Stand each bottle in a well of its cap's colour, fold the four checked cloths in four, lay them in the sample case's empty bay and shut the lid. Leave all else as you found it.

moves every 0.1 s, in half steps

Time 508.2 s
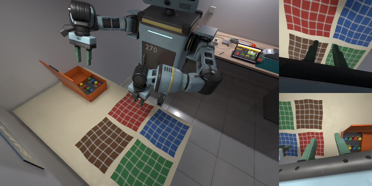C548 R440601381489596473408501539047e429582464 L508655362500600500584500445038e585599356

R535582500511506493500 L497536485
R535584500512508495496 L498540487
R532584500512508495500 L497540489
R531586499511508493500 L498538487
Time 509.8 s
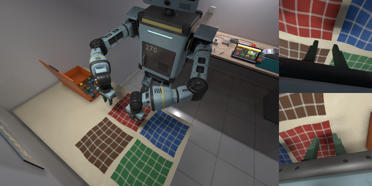C548 R459677378500600500416500555036e438618453 L505690353500600500584500445038e579616360

R508586495 L494538494
R508582495 L495536492
R506572497 L497532494
R505558499 L498528496
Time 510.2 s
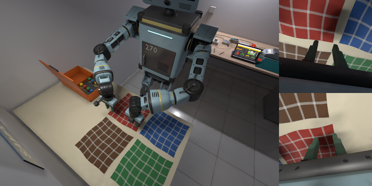C548 R461694378500600500416500555036e443626452 L504697351500600500584500445038e577620362

R501544498 L498520496
R501532498 L498514496
R501516498 L498508499
hold
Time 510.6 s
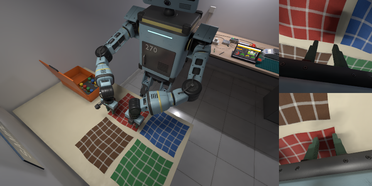C548 R461700377500600500416500555036e446630451 L503700351500600500584500445038e576622363

hold
R500510500e502498497 L500512500
R501524498 L500524500
R500532496 L499532497
